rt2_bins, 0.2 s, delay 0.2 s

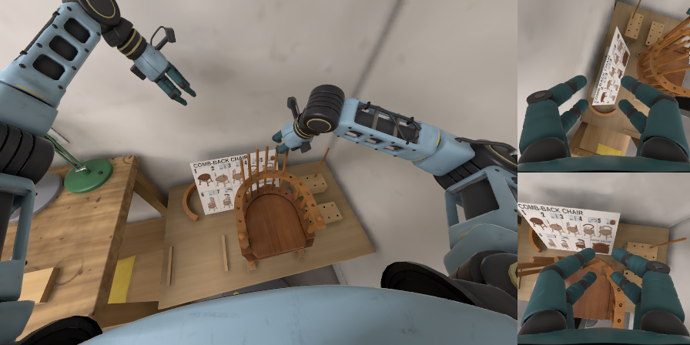R 502 -153 501, 48 9 -87, 20 -98 0, 20, tips 19 -18 131, 19 18 131, -19 18 131, -19 -18 131. L 646 141 616, 17 -45 -88, -93 -37 0, 42, tips 18 29 131, 19 -29 131, -19 -29 131, -19 29 131. Base. Head -8 54. Camera 127 -10 895, 58 -8 -81, -14 -99 0

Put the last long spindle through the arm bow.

0 140 108 135 129 129 128 210 128 128 128 128 128 128 128 128 128 128 128 128 128 128 128 128 128 128 159 128 128 128 128 128 128 128 128 128 128 128 128 128 128 128 128 128
